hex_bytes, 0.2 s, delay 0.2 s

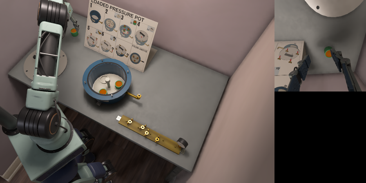R -385 939 938, 4 98 19, -97 0 24, 64. Camera 1072, 0 88 48, 100 0 0

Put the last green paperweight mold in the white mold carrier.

7A085092D7F57E47DD8A2
